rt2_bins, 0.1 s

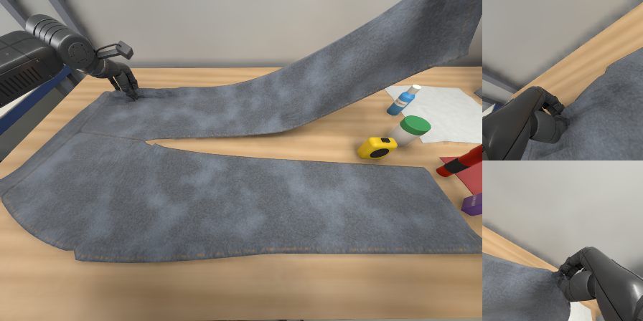R 632 -361 301, 24 -2 -97, 97 -9 24, 0, tips 19 48 121, 21 61 126, 5 54 124, -13 51 122, -27 53 109. L 717 360 18, 2 0 -100, -99 -15 -2, 0, tips 17 -45 121, 20 -61 125, 4 -58 125, -13 -54 122, -27 -56 109. Base. Head 0 38. Camera 232 0 347, 56 0 -83, 0 -100 0

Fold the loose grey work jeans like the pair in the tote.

0 128 128 128 128 128 128 255 128 128 128 128 128 128 128 128 128 128 128 128 128 128 128 127 134 133 128 127 129 255 128 128 128 128 128 128 128 128 128 128 128 128 128 128 128 128 128 128 128 128
